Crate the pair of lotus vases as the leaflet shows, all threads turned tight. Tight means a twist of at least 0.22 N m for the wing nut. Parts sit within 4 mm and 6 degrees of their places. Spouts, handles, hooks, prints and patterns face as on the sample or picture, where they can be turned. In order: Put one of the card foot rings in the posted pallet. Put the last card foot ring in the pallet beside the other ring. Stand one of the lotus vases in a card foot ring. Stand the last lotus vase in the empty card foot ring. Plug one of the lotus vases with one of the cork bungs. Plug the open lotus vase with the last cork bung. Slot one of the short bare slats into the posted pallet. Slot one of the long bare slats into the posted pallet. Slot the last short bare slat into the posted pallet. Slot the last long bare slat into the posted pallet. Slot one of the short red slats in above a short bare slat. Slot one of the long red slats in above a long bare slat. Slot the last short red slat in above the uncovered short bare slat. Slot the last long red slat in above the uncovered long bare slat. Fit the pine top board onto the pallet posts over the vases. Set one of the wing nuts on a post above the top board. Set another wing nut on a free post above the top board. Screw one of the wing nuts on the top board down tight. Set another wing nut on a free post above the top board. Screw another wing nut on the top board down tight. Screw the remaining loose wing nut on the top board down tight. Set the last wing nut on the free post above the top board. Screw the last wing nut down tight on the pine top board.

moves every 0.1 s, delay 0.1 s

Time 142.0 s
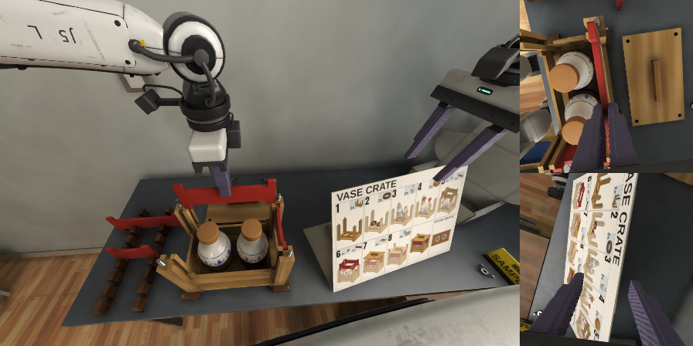C546 R585564317500600500474500597061e628524262 L477579311500600501493499600007e412497276 E488546

L500527500e502508506
L500532500e502512507
L500532500e502513507
L500525500
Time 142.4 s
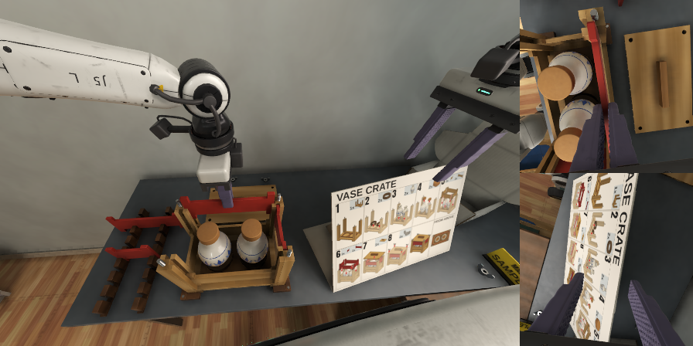C546 R585564317500600500474500597061e628524262 L477592311500600500493500600007e413502278 E488546

L500517500
L500512500
L500509500
L500505500
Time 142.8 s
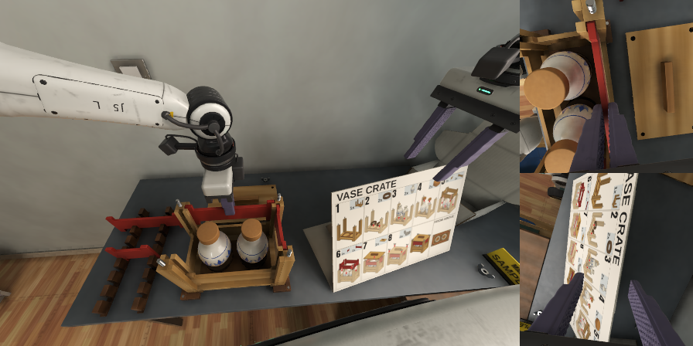C546 R585564317500600500474500597061e628524262 L477598311500600501493499600007e413505280 E488546

hold
hold
L500500500500500500511
hold
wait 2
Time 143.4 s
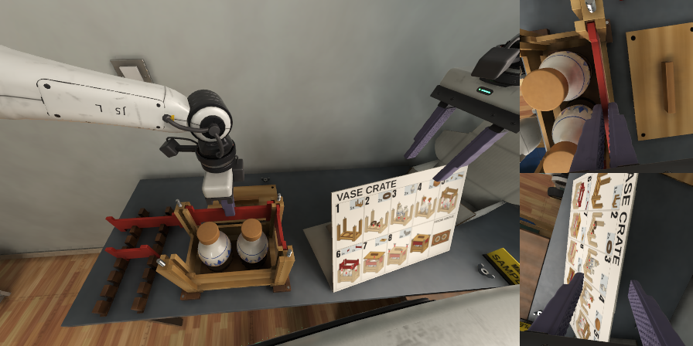C546 R585564317500600500474500597061e628524262 L477598311500600501493499600007e413505280 E488546

hold
hold
L500493500
L500481500
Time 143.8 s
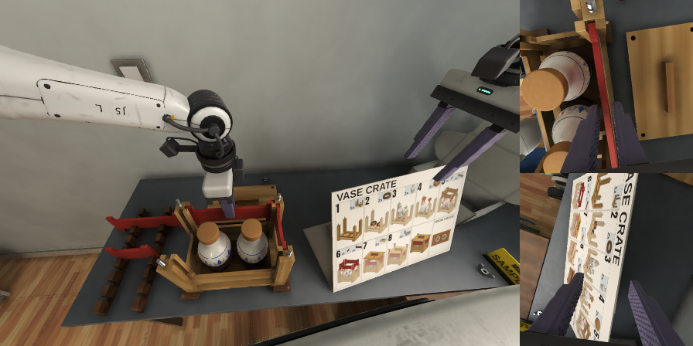C546 R585564317500600500474500597061e628524262 L477597311500600501493499600018e413505280 E488546

L500470500
L500462500
L494461499500500500504
L484466496
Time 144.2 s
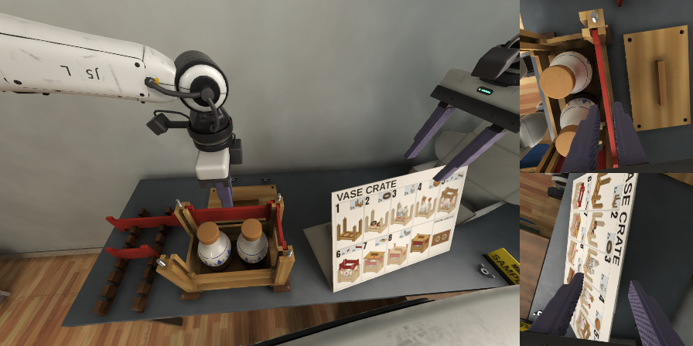C546 R585564317500600500474500597061e628524262 L476582311500600501493499600018e411498276 E488546

L471478493e477489482
L458491491
L451500490
L450503489
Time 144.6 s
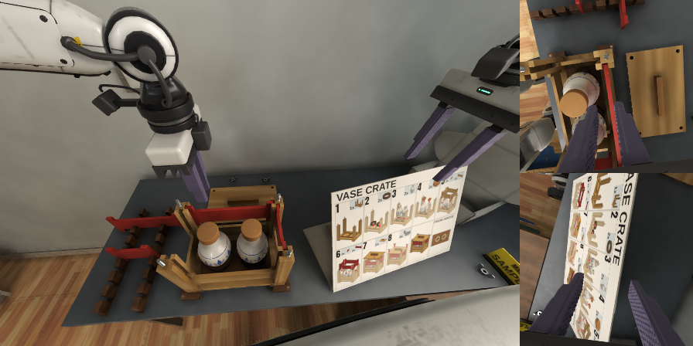C546 R585565317500600500474500597061e628524262 L459576308501600501493499600022e397497266 E488546

L450502489
L449502489499500501500e467507470
L449502489
L450502489
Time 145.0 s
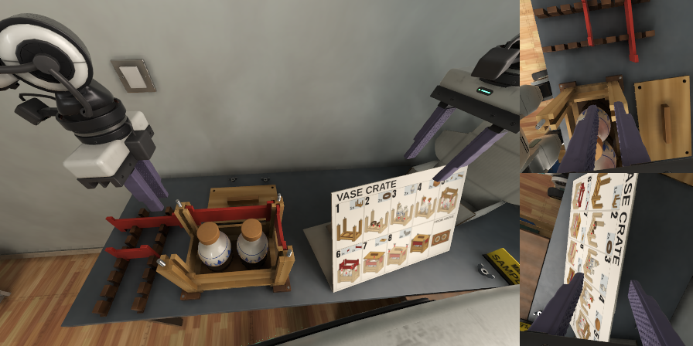C546 R585565317500600500474500597061e628524262 L437577303501600501493499600022e381501253 E488546

L450503489
L450504490
L452510490e480516469
L457521491e484517474
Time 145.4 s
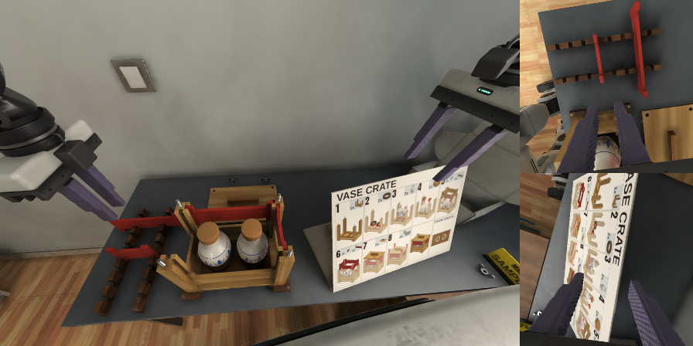C546 R585564317500600500474500597061e628524262 L415580298501600501493500600022e369509238 E488546

L467532493e488519482
L479543495e492519492
L490549498e496516501
L497550500e497519506
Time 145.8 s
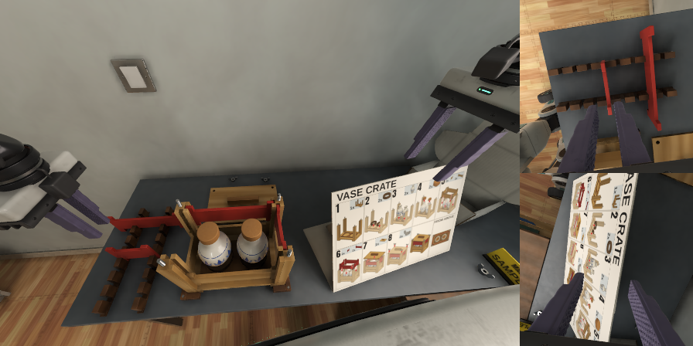C546 R585564317500600500474500597061e628524262 L405598296500600500493500600022e365517234 E488546

L499548500e498522508
L500544500
L500536500
L500526500
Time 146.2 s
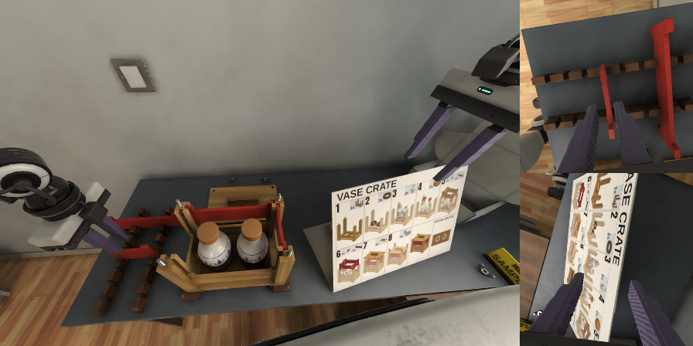C546 R585564317500600500474500597061e628524262 L405617296500600500493500600022e365524237 E488546

L500516500
hold
hold
hold
